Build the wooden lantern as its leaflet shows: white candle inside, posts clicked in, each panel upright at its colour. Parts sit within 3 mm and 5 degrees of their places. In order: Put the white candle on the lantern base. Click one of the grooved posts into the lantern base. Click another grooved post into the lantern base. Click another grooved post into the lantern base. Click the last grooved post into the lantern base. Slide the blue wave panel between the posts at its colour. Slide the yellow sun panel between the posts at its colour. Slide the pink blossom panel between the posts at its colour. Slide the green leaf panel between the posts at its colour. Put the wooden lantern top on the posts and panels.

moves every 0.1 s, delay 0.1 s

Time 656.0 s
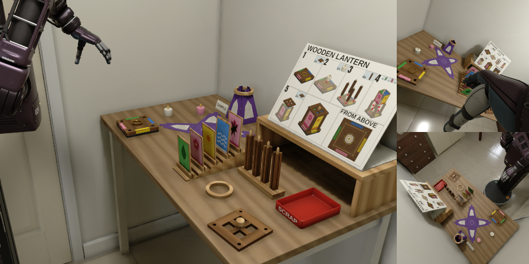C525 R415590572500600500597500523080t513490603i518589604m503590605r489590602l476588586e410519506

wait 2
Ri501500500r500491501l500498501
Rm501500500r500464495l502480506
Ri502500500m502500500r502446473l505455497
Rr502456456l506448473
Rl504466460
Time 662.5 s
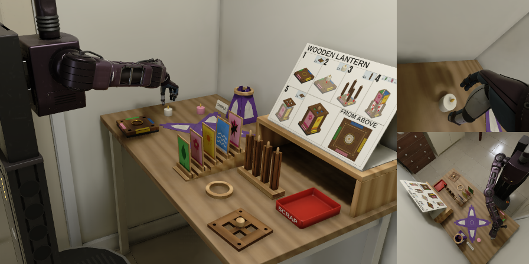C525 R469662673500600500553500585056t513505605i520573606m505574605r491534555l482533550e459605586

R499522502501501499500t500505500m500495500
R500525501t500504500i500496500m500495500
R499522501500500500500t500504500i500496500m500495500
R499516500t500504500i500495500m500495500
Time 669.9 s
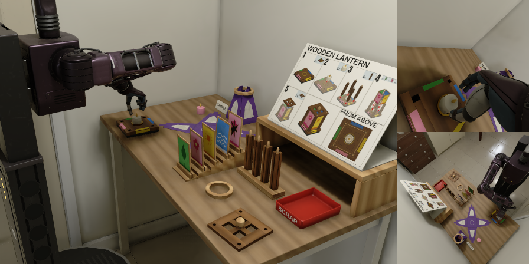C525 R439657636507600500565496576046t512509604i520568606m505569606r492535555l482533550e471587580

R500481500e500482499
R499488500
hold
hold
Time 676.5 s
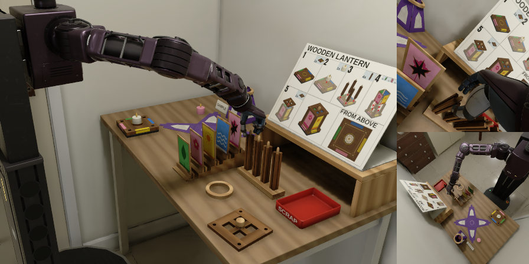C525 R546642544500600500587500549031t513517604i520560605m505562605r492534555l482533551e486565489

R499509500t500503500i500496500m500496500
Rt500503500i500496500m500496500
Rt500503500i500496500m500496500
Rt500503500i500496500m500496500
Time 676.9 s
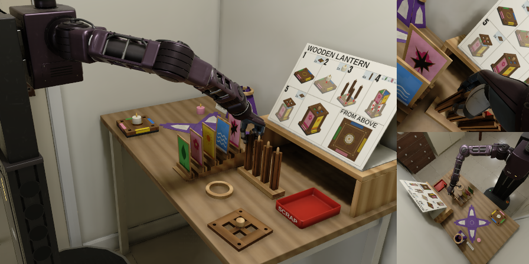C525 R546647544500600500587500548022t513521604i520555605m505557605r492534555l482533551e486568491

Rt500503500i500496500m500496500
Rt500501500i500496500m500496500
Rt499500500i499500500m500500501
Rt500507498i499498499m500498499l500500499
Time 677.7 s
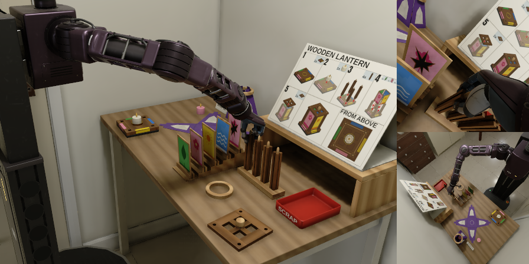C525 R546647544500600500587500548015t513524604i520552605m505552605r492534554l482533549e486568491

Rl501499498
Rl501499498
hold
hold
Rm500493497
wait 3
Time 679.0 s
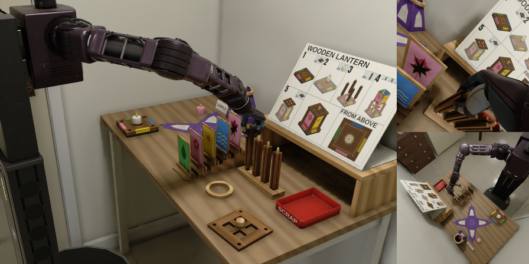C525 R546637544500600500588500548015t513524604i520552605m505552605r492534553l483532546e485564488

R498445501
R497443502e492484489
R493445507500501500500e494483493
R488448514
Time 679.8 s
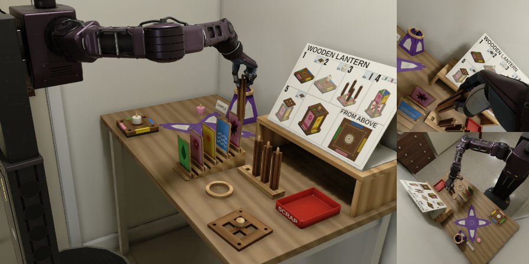C525 R536601555500600500588499548015t513524604i520552605m505552605r492534553l483532546e482554484

R463501544e511490521
R462507544e513491527
R463512543500500500500e514494531
R463515542e514496534
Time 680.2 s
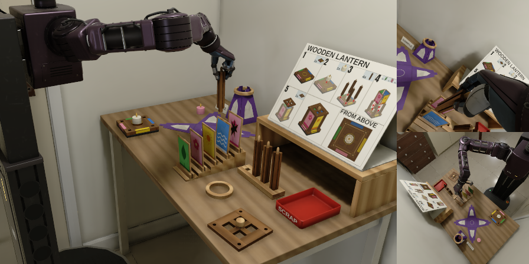C525 R518603574501600500588499547015t513524604i520552605m505552605r492534553l483532546e487549496

R464516541e514498538
R463516542e513499543
R463516542e511500547
R463517542e508498551
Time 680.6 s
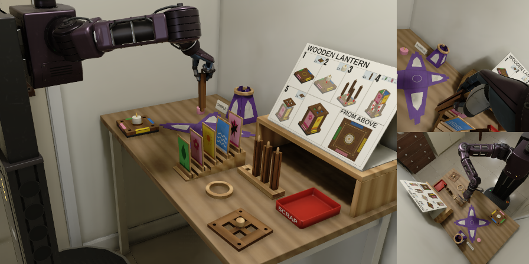C525 R503609591501600500588499547015t513524604i520552605m505552605r492534553l483532546e492548514

R463517542501501500500e503492557
R464516541e498490559
R464516541e492489562
R464516540e487492562
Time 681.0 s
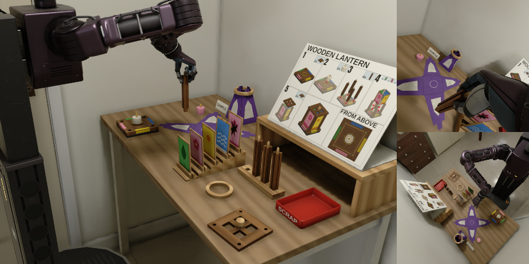C525 R489616605501600501588499547015t513524604i520552605m505552605r492534553l483532546e492546533

R463516541e481493563
R463516541500500500500e480502557
R464516541e479511552
R464517541
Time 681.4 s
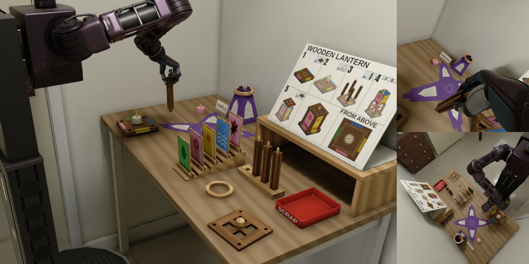C525 R474623622501600500589499546015t513524604i520552605m505552605r492534553l483532546e484544558

R464518541
R463518541e477534539
R465518540e478544533
R467518537501501499500e475539530
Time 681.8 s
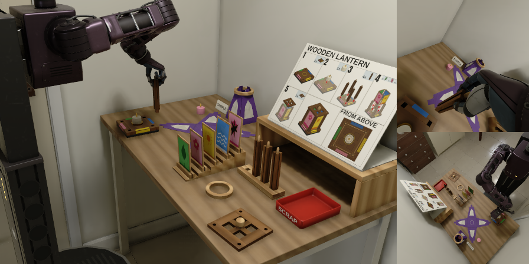C525 R458631639501600500589499546015t513524604i520552605m505552605r492534553l483532546e473554577

R472517531e472529526
R476515526e474521522
R483513518e481517514
R490511511e487515509
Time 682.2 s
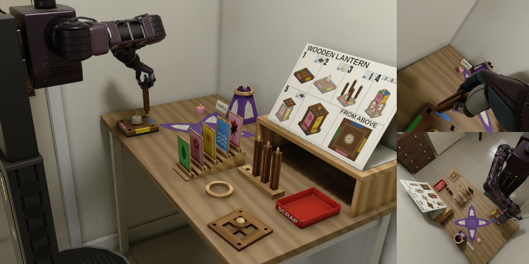C525 R446638652502600500589498545015t513524604i520552605m505552605r492534553l483532546e460569589

R496506504
R498502501
hold
hold
hold
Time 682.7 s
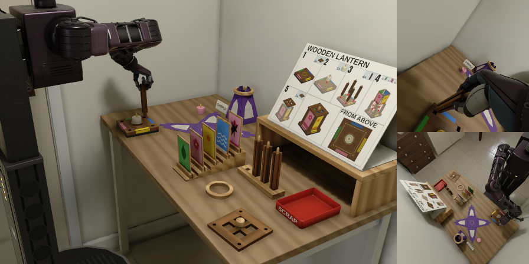C525 R445640653502600501589498546015t513524604i520552605m505552605r492534553l483532546e459571589

hold
hold
R500500498
hold
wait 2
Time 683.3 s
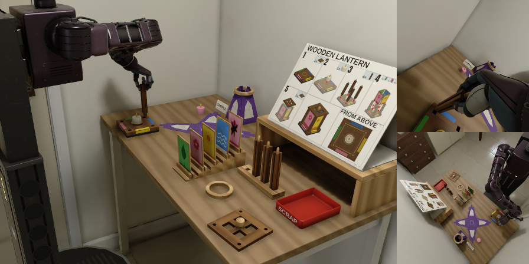C525 R445640653502600501589498546015t513524604i520552605m505552605r492534553l483532546e459571589

hold
R498500499499502501500
R498501498499503502500
R498502499499503502500
R499504499
R499505500
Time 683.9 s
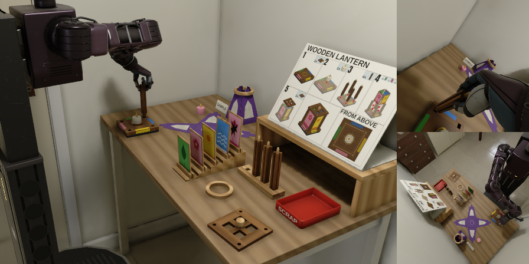C525 R445641652500600500591500542015t513524604i520552605m505552605r492534553l483532546e458572589

R499505500
R499505499
R499505499
R499505499
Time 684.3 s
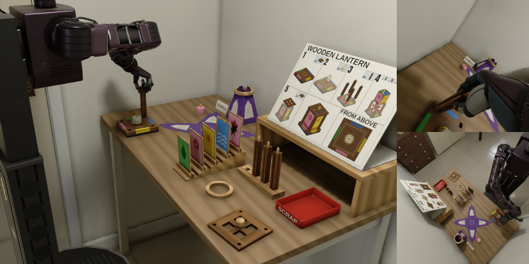C525 R444643652500600500591500542015t513524604i520552605m505552605r492534553l483532546e458573590

R499504500e501507497
Re501506498
hold
hold
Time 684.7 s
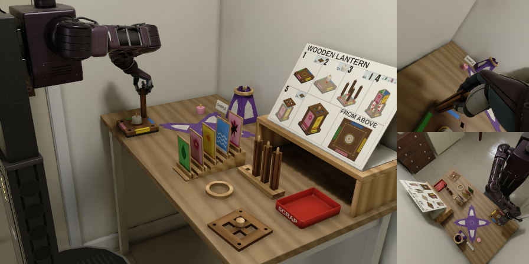C525 R444645652500600500591500542015t513524604i520552605m505552605r492534553l483532546e458575589

hold
hold
R499513500500500501500e499514497
R500525500499500502500e497528495
R500532499499500503500e495536493
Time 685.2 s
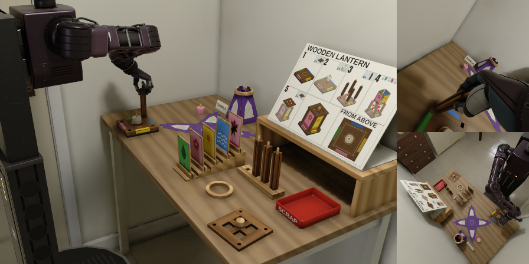C525 R444647652499600500591501542014t513524604i520551605m505552604r492534553l483532546e458580588

R500534499499500503500e493536493
R500529499e493528494
R499522500e493521496
R499517500t502512497l499500500e494517496
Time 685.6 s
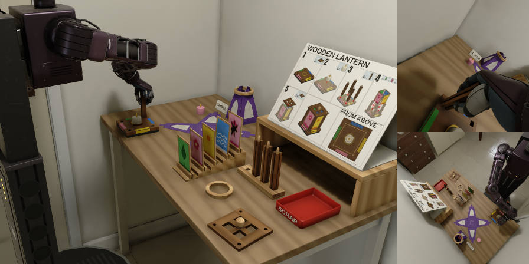C525 R445657652496600498591504542014t512524604i520551605m505552604r492534553l483532546e456589586

R499518499e495515496
Re496512497
R499516499
R499511499
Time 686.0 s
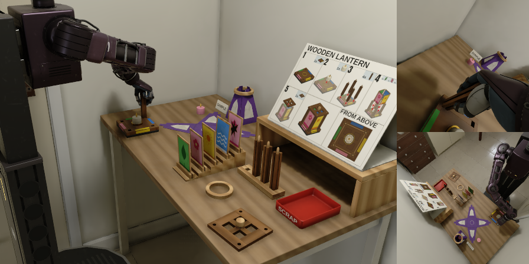C525 R445657652496600498590504542015t511524604i520551604m505551604r492534553l482532546e455592586

R499504498t502510498e503496500
R499498499e504489502
R499494499e504487503
R499494499500500500500
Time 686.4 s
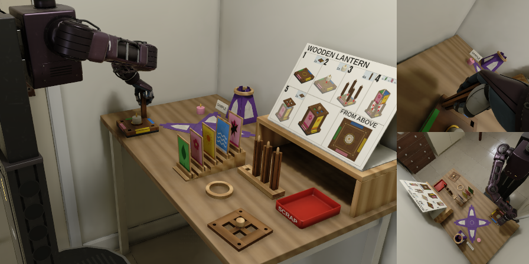C525 R445656652496600498590505542015t512523604i520551605m505552604r492534553l482532546e456588586

hold
hold
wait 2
R499498499t500505499i499496499m500497499
R499499499t500501500i500500501m500500501
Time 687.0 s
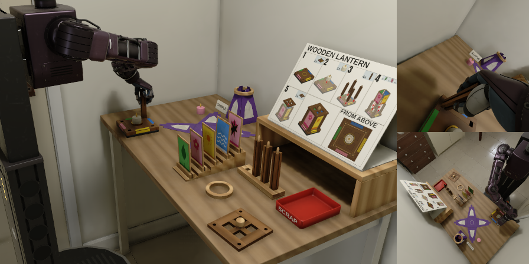C525 R445656652496600498590504542016t512523605i520551605m505552605r492534553l482532546e456588587

Rt500498500i500502500m500502500
Rt500496500i500504500m500504500
Rt500496500i500504499m500504499
hold
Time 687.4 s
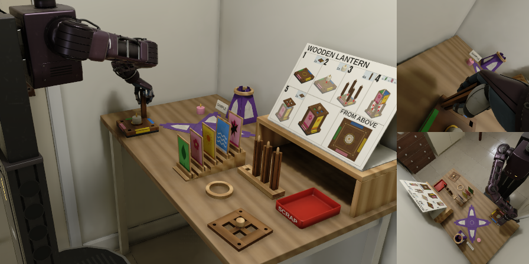C525 R444655652496600498590505542021t512520605i520554605m505555605r492534553l482532546e456588587

Ri500503500m500503500r500500501l500500501
R499494499t501493500i500509501m500509501r500500502
R499483500i500509501l501500501e505482503
R500469500m500507500l501500501e508465505
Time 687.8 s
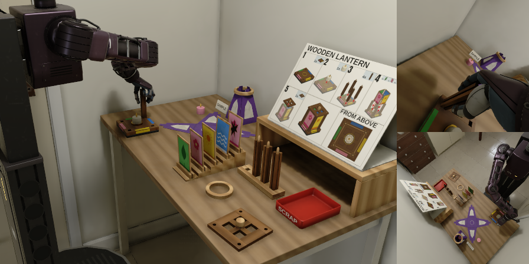C525 R444654652496600498590505542032t512516605i520561605m505561605r492534554l482532547e457587587

R500457499r500500501e509454505
R506453492l500500501e515450497
R515457480e523454487
R525467469500499500500e531463474
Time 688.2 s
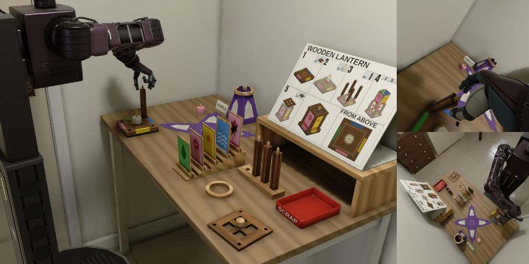C525 R446637650496600498590504543041t513512605i520565606m505566605r492534555l483532548e461570588

R531477461l500501501e535472465
R534486458500499500500e531470463
R535492457e523464465
R535495457l500500501e521470463
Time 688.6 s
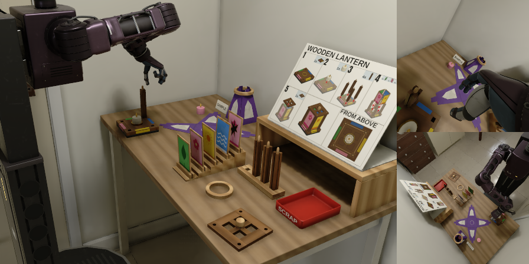C525 R462628633497600499590504544041t513512605i520566606m505566605r492534555l482533549e477552572

R535497457499500499500l500500501
R535499457499499499500
R536500456
R535501456500499500500
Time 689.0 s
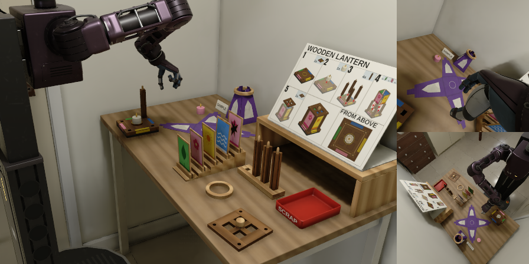C525 R479627615497600498589503545041t513512605i520566606m505566605r492534555l482532550e487547554

R534500458e515502447
R535500457e512504443
R535501457500499499500e508509442
R534500458e504516440
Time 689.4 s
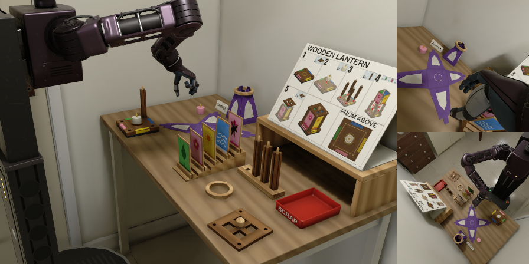C525 R492627600497600499589503546041t513512605i520566606m505566605r492534555l482532550e492547537

R535500457e500521438
R535500457500500499500e494517443
R535501457500499499500e490515448
R535500458e488510454
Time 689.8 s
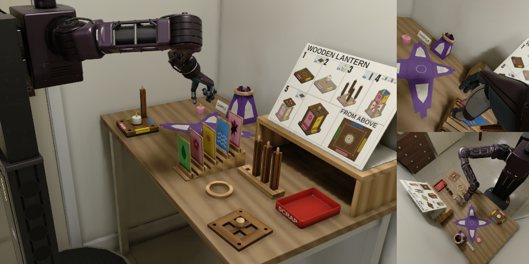C525 R510628580498600499588502547041t513512605i520566606m505566605r492534555l482532550e492556507

R535499458
R534501458500499499500e485508463
R535501457e485512467
R535501457e486506474
